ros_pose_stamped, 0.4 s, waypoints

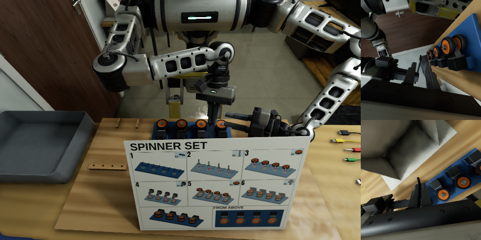R 364 47 162, 43 -3 -90, -39 -91 -16, 5. L 339 107 139, -39 -91 -16, 45 -3 -89, 24. Base. Camera 701 -24 593, -62 -6 -78, -5 100 -4
right_pose: {position: {x: 0.3637, y: 0.0474, z: 0.1619}, orientation: {x: -0.951, y: 0.215, z: -0.221, w: 0.033}}
right_gripper: {position: 0.0046}
left_pose: {position: {x: 0.3389, y: 0.1065, z: 0.1394}, orientation: {x: 0.312, y: 0.696, z: -0.647, w: 0.010}}
left_gripper: {position: 0.0242}
base: {forward: 0.0000, left: 0.0000, turn_left: 0.000}

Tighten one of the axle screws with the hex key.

right_pose: {position: {x: 0.3636, y: 0.0471, z: 0.1620}, orientation: {x: -0.951, y: 0.215, z: -0.221, w: 0.033}}
right_gripper: {position: 0.0000}
left_pose: {position: {x: 0.3207, y: 0.0671, z: 0.1347}, orientation: {x: 0.308, y: 0.696, z: -0.649, w: 0.005}}
